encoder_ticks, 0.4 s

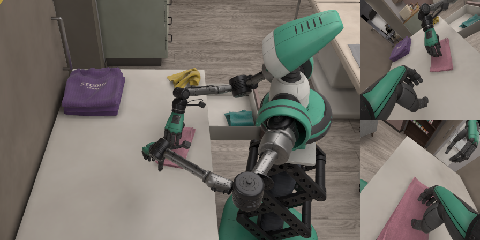R joints 46 14 -46 88 62 -79 -42, 468 49 838, 0 -1 -100, 1 100 -1, 50, tips 15 14 124, 21 79 125, 4 80 125, -12 79 122, -28 81 109. L joints 72 79 -67 103 110 -59 -42, 482 299 952, 1 -3 -100, -53 85 -3, 41, tips 15 -19 124, 21 -75 125, 4 -75 125, -13 -75 122, -27 -77 109. Torso joints 253. Base. Camera 134 1310 2139, 19 -72 -67, -97 -26 1
2574,2206,1530,3046,2757,1144,1565,50,15,14,124,21,79,125,4,80,125,-12,79,122,-28,81,109,2864,2945,1289,3221,3297,1376,1575,41,15,-19,124,21,-75,125,4,-75,125,-13,-75,122,-27,-77,109,253,0,0,2048

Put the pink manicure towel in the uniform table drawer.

2576,2200,1529,3032,2765,1148,1541,50,15,14,124,21,80,125,4,80,125,-12,79,122,-28,82,109,2865,2938,1294,3201,3314,1362,1547,41,15,-19,124,21,-74,125,4,-75,125,-13,-75,122,-27,-77,109,253,0,0,2048
